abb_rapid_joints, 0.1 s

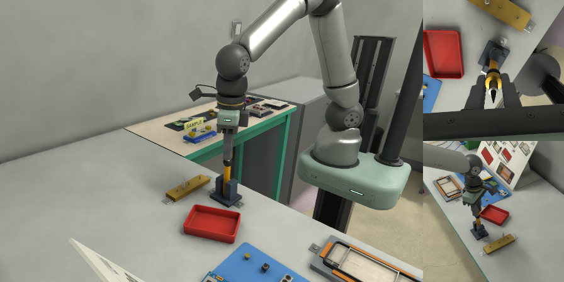R joints 45 19 34 106 -12 59 -128, 489 -133 942, 0 0 -100, -85 -53 0, 23. Torso joints 417. Camera 992 252 1255, -69 -60 -41, -67 75 2
MoveAbsJ [45.0,18.9,34.5,105.5,-12.2,59.3,-127.9], vmax, fine, tool0;
g_MoveTo 22.5;
Set_torso [417.1];

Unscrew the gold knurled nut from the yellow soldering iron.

MoveAbsJ [48.9,19.9,39.4,105.5,-14.4,59.7,-152.7], vmax, fine, tool0;
g_MoveTo 0.1;
